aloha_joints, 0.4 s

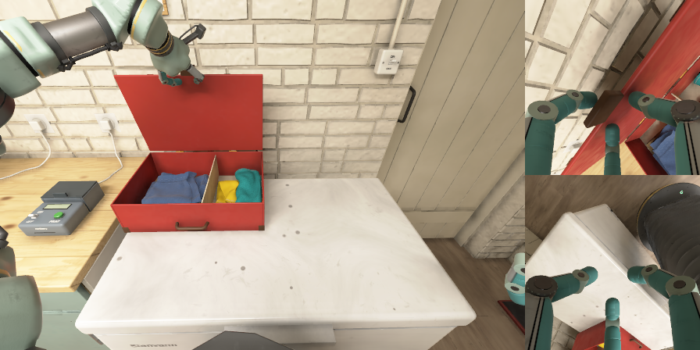R joints 138 58 -102 135 -93 107 93, 320 -238 279, 14 5 -99, -62 79 -4, 40, tips 0 -28 147, 24 14 146, -24 14 147. L joints 130 53 -113 79 -126 75 -90, 676 463 398, 76 24 -60, 2 -94 -34, 41, tips 0 29 146, 24 -14 146, -25 -14 146. Torso joints 347. Base. Head 20 36. Camera 108 30 547, 76 27 -59, 34 -94 0
[2.263, 0.919, -1.976, 1.381, -2.205, 1.307, -1.576, 0.29, 0.000, 0.029, 0.146, 0.024, -0.014, 0.146, -0.025, -0.014, 0.146, 2.410, 1.019, -1.782, 2.359, -1.627, 1.874, 1.618, 0.28, 0.000, -0.028, 0.147, 0.024, 0.014, 0.146, -0.024, 0.014, 0.147, 0.347, 0.000, 0.000, 0.000, 0.346, 0.629]

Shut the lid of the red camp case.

[2.302, 1.020, -1.960, 1.559, -2.237, 1.325, -1.492, 0.22, 0.000, 0.025, 0.145, 0.018, -0.010, 0.145, -0.019, -0.011, 0.144, 2.410, 1.019, -1.782, 2.359, -1.627, 1.874, 1.618, 0.28, 0.000, -0.027, 0.147, 0.024, 0.014, 0.146, -0.024, 0.014, 0.147, 0.347, 0.000, 0.000, 0.000, 0.346, 0.630]
